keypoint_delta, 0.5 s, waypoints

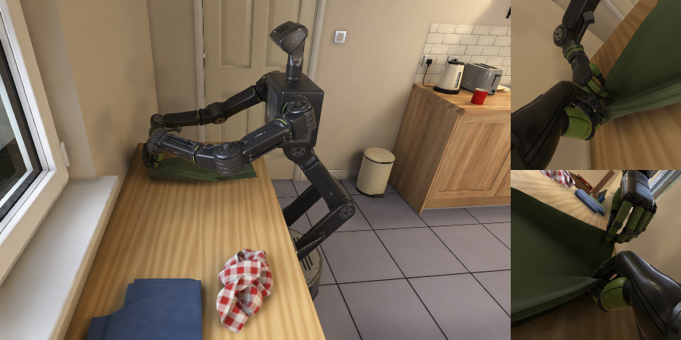R -408 759 1271, 1 95 -32, 4 -32 -95, 1, tips 16 46 120, 19 63 125, 3 61 124, -13 58 122, -28 59 109. L -383 690 1170, -28 96 7, 25 14 -96, 0, tips 21 -47 120, 24 -62 127, 4 -55 124, -13 -51 122, -27 -53 110. Base. Camera 1574, 3 51 86, 100 -5 0

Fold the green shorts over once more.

R512472498480501507480506515t504527484i501478491m501490496r500500500l500500500 L504496500495499500495499500t499472483i495527488m501509495r500500500l500500500 B500500500
